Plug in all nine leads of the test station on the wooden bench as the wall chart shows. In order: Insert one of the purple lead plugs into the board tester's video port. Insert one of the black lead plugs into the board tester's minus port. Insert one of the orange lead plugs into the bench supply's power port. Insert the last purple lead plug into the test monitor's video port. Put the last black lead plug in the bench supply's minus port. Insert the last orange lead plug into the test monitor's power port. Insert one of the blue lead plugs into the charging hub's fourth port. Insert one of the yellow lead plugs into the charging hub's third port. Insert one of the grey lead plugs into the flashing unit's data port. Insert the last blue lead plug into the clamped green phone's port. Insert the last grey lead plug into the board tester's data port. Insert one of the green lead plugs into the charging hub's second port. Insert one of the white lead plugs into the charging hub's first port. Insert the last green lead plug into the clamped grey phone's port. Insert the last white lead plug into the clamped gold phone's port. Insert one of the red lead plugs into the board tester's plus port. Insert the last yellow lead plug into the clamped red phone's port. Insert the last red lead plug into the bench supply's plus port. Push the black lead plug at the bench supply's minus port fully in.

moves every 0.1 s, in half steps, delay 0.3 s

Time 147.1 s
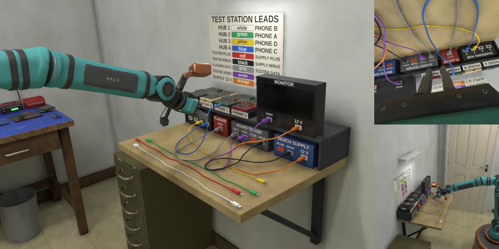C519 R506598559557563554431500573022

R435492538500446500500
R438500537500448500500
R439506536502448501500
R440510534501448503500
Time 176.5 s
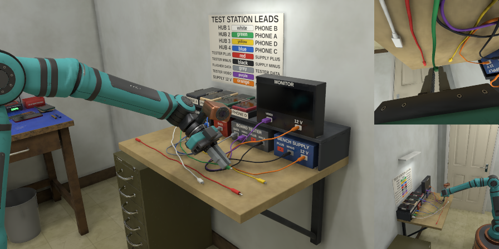C519 R522617497560564452563500578011

hold
hold
R504476512500484500500
R511454528500468500500
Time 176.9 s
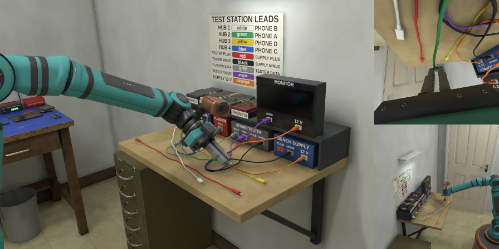C519 R522615498563564456557500582011

R517434541502454501500
R519428546503450499500
R519430551503448499500
R515430553501448498500
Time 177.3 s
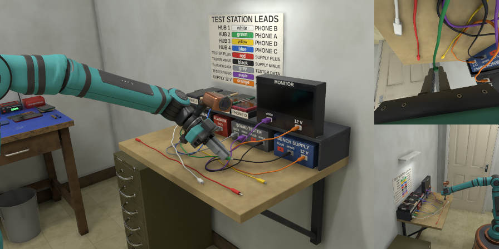C519 R523611500567564463548501588011

R508432561501448498500
R499436572501450498500
R483446590503452499500
R467456609503454499500
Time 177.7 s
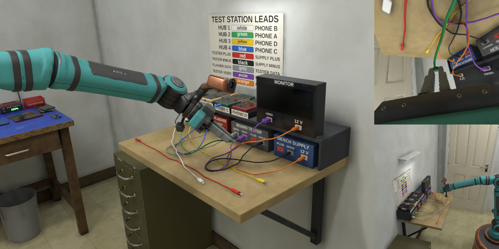C519 R526600509574565483521501598011

R449472623501460498500
R436486630500464500500
R428494632500470500500
R425498632502472501500
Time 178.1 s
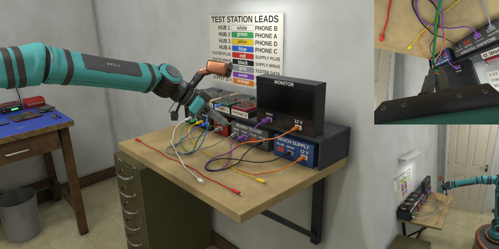C519 R524591524576564504495500600011

R425498632502472501500
R425500632502472501500
R425498632502472501500
R425498632502472501500
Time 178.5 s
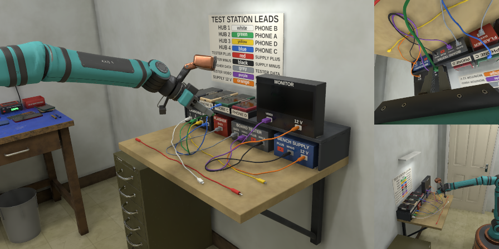C519 R513590545575564517478501597011

R425498632502472501500
R428500632502472501500
R428498632502472501500
R428500632502474501500
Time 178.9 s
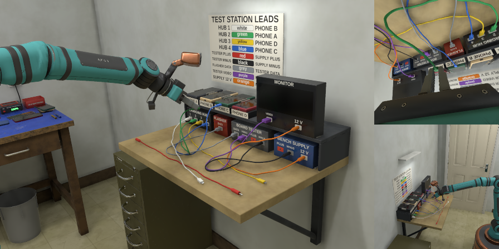C519 R501590567571564528463501593011

R436496634502474501500
R448496634502478501500
R470492631502482501500
R490490629
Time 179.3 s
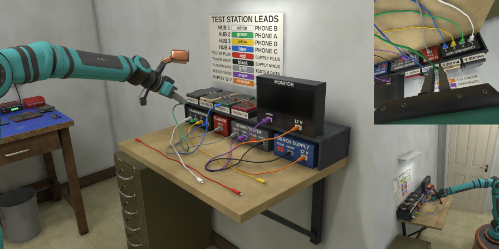C519 R489590589566564538449500586011

R510488623
R520486615
R520490580501498498500
hold
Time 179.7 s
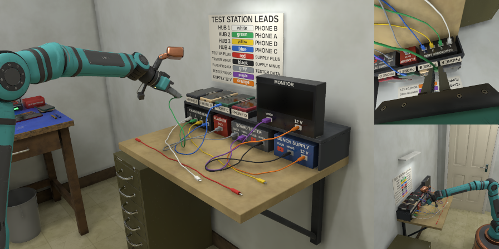C519 R485589611562565544442500581011

R504492509
hold
hold
hold
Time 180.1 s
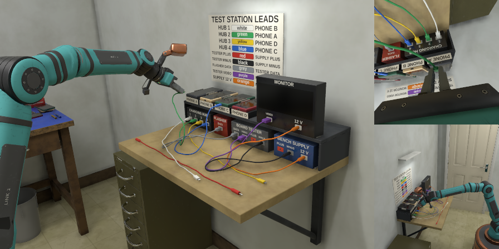C519 R488589624562564545441500581011

hold
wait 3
R505520510
R513540522503500499500
R520550528504500498500
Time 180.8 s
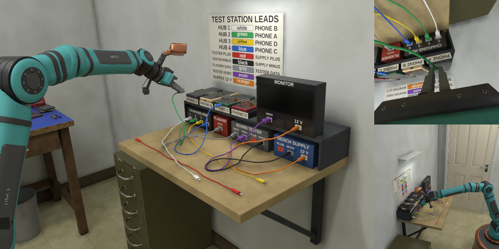C519 R488588624562564545441500581011

R521542527
R519520519
R516508512
R514500508
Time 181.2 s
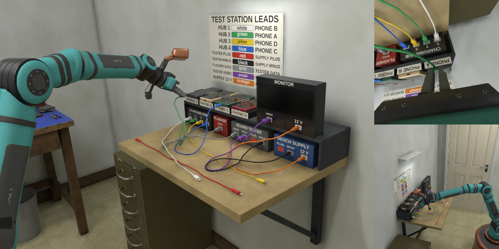C519 R490595628562563546441500581011

R513496505
R510496506
R510496506
R510498506
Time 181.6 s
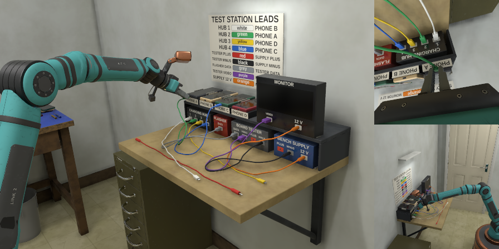C519 R492597630562563546441500580011

R512498507
R515498507
R516498508
R515498509
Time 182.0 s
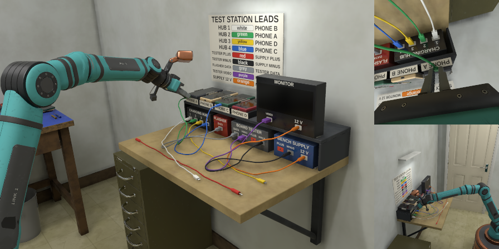C519 R494597632562563546441500581011

hold
hold
R509498505502500497500
hold
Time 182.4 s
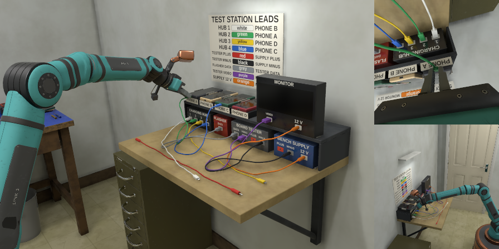C519 R495597632562564546441500581011

hold
hold
hold
hold
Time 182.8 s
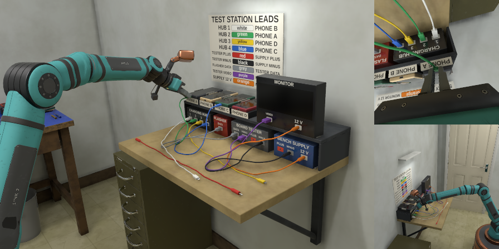C519 R495597632562564545441500581011

R503498499
R498498496
R497498493
hold
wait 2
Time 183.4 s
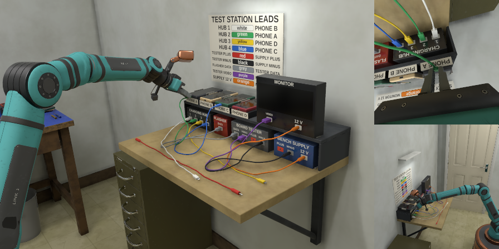C519 R495597632563563546441500581011

R500498496
R500498496499500502510
R499498497499500502509
hold
R499494497
R496492495
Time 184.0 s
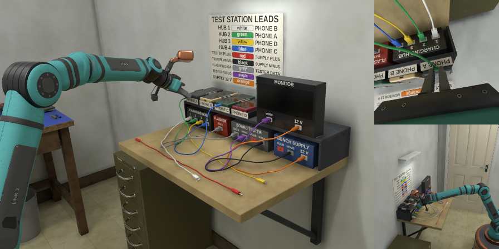C519 R495597632563562547441500580012

R481482481
R458468465
R428460441500502500500
R410462420500504500500
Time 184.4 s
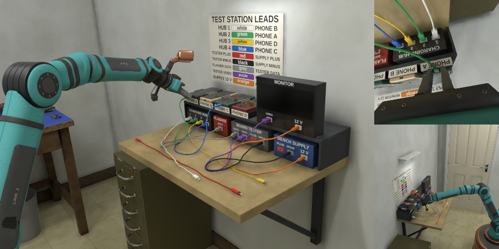C519 R495597632562563546440500580020

R410470397500512500500
R426478379499520502500
R453488365498532503500
R476496357498542503500
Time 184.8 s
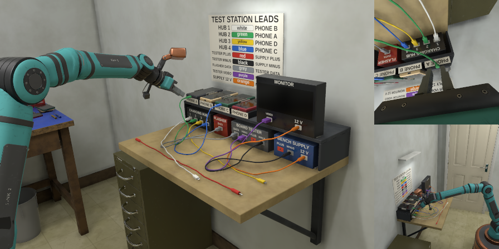C519 R485592625563563546441500581020

R495504361498548503500
R508508367499552502500
R516510377499552502500
R521514384497554501500
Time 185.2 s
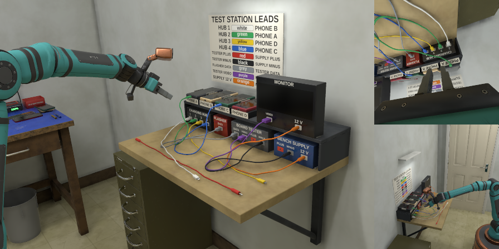C519 R475589604568563536454499589020

R524514391497554501500
R526518394497554501500
R528516395497552501500
R528516395497552501500
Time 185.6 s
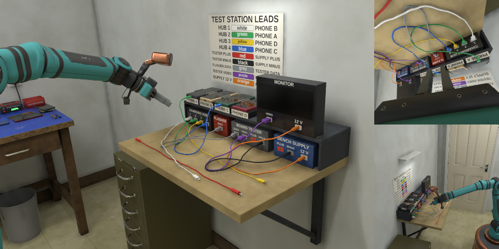C519 R477591583575564515481499598020

R528516395498552499500
R525518396500554500500
R525518396500554500500
R526516394499554502500
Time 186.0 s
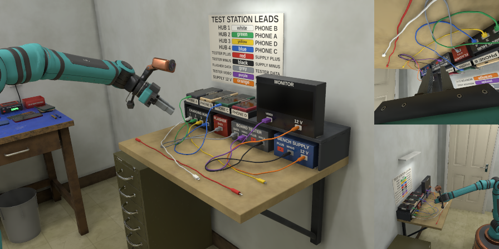C519 R481594566576564493510500599020

R527516397497552501500
R528516395497552501500
R527518397497552501500
R525518396499554502500
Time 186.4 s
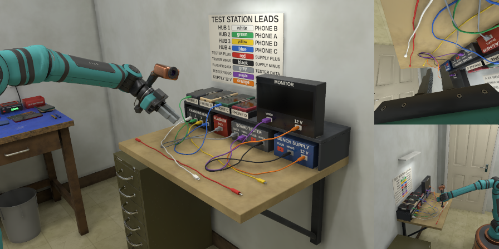C519 R485598549571564471539499592020

R524518398499554502500
R524520398500552500500
R527532397498550499500
R526548402497546501500
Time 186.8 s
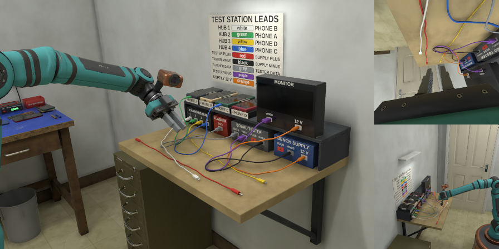C519 R489601533559564451564500577020

R527572420499534502500
R521584445
R513568471
hold
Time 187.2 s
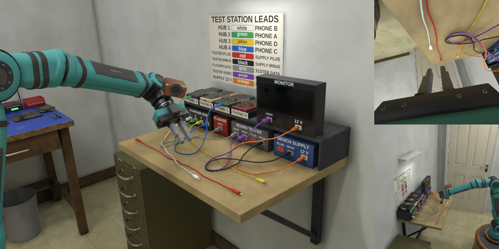C519 R493606516543564437583499556020

hold
hold
hold
R505522487500502500500
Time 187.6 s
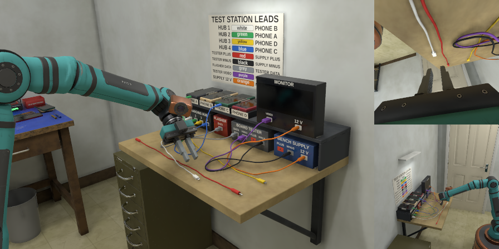C519 R496617509537565433587500549020

R511544478
R511558474
R511552478
R504540486
R502528492
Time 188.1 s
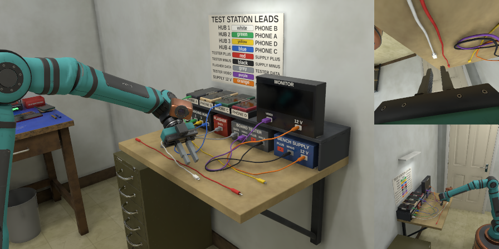C519 R496620508537565433588500548020

R499516497
R499508497
hold
R498500499
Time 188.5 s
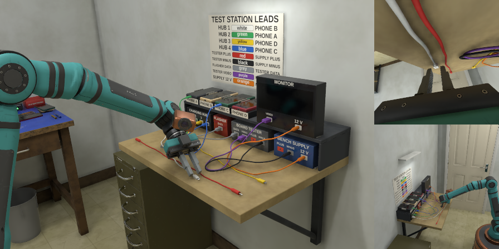C519 R498628505537564433588500548020

R498498499500500500480
hold
hold
hold
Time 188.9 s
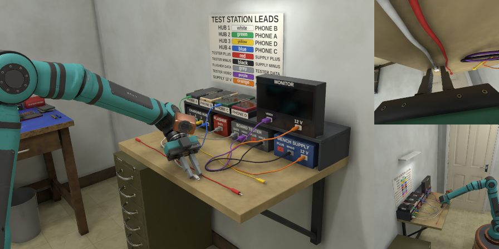C519 R498630505537565433588500548020

R500494500
R500476500500494500500
R499454502500484500500
R496440502500472500500
R494438506501462498500
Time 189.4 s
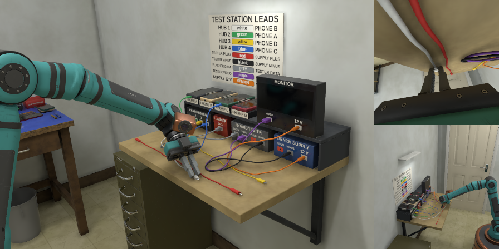C519 R498630505537564433588500548011

R495440509501456498500
R495444509501456498500
R497460505501466498500
R497478501
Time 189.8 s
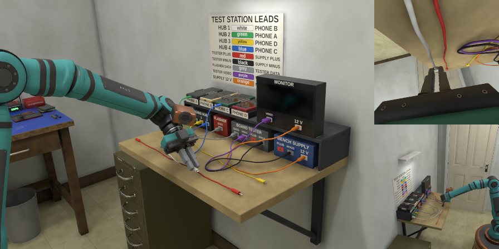C519 R498622506545565438581501559011

hold
hold
hold
R504478512500484500500
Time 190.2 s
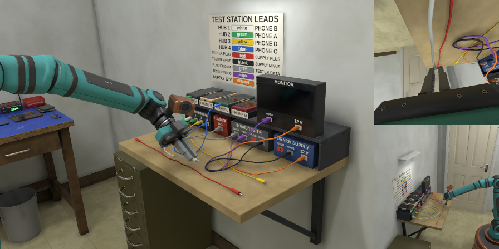C519 R497615507557564449567500574011

R512458526500468500500
R517440538500456500500
R517436541500452500500
R516436543501450498500
